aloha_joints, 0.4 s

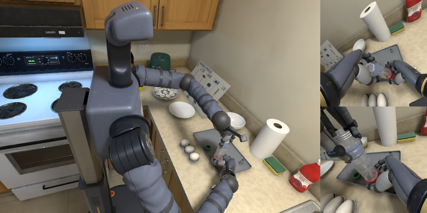R joints 25 34 -43 90 80 -32 23, 544 -51 960, -12 82 -56, 99 15 0, 31, tips 15 15 125, 15 77 125, 6 45 63, -10 43 56, -22 42 51. L joints 81 5 -90 90 45 -102 107, 541 -46 1077, 1 -1 -100, -91 -43 0, 40, tips 14 -18 125, 24 -73 126, 6 -74 126, -10 -40 66, -21 -39 59. Torso joints 831. Base. Camera 50 -524 1719, 21 77 -61, 97 -20 9
[1.405, 0.084, -1.564, 1.576, 0.789, -1.772, 1.872, 0.42, 0.014, -0.018, 0.125, 0.024, -0.073, 0.126, 0.006, -0.074, 0.126, -0.010, -0.040, 0.066, -0.021, -0.039, 0.059, 0.437, 0.589, -0.747, 1.565, 1.404, -0.562, 0.401, 0.32, 0.015, 0.015, 0.125, 0.015, 0.077, 0.125, 0.006, 0.045, 0.063, -0.010, 0.043, 0.056, -0.022, 0.042, 0.051, 0.831, 0.000, 0.000, 0.000]

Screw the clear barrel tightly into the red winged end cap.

[1.405, 0.076, -1.564, 1.567, 0.793, -1.780, 1.873, 0.25, 0.017, -0.040, 0.120, 0.023, -0.063, 0.123, 0.006, -0.063, 0.122, -0.010, -0.040, 0.061, -0.020, -0.039, 0.056, 0.437, 0.587, -0.748, 1.559, 1.405, -0.562, 0.398, 0.17, 0.014, 0.036, 0.121, 0.017, 0.056, 0.121, 0.006, 0.045, 0.063, -0.011, 0.043, 0.055, -0.021, 0.041, 0.051, 0.831, 0.000, 0.000, -0.001]
